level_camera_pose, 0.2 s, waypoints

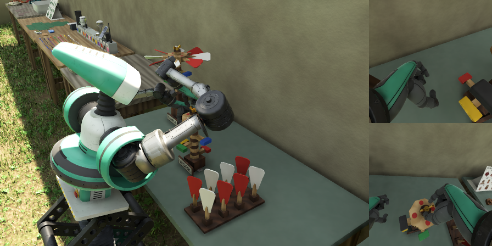R 22 572 1198, -1 95 31, 100 1 -1, 15, tips 15 26 124, 15 68 126, 6 43 74, -10 40 66, -22 39 60. L 3 755 1360, 22 91 -35, -85 0 -53, 25, tips 16 -19 107, 16 -75 108, 6 -44 74, -10 -41 66, -21 -40 59. Base. Camera 1629, -1 48 88, 100 3 0
R505643550499595531600501499015t500500500i500500500m500500500r500500500l500500500 L501689590522591465415500447025t500500500i500500500m500500500r500500500l500500500 B500500500

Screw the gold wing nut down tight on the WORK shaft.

R506646550499595531600501498010t500506499i500495499m500500499r500500499l500500499 Li500501500
